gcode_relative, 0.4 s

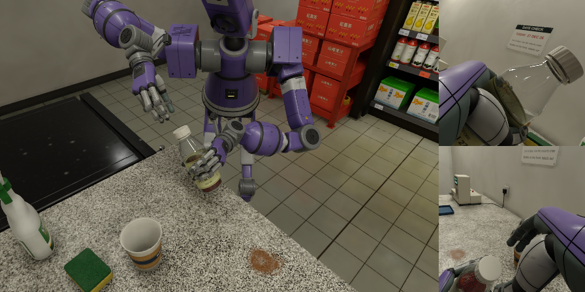R 506 -171 258, 28 48 -83, 96 -7 28, 58, tips 15 11 124, 24 83 125, 6 83 125, -10 40 66. L 565 -114 125, 56 -80 -22, -77 -41 -49, 45, tips 20 -26 121, 22 -104 125, 4 -69 123, -15 -71 120. Camera 1120 -15 658, -77 -2 -64, -4 100 1

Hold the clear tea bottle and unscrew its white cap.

T1 G91 G1 X0.6 Y2.4 Z-2.2 A0.6 B-0.3 C0.0 S57.4
T2 G91 G1 X-3.0 Y-4.4 Z-0.3 A3.3 B-1.9 C-0.2 S30.5
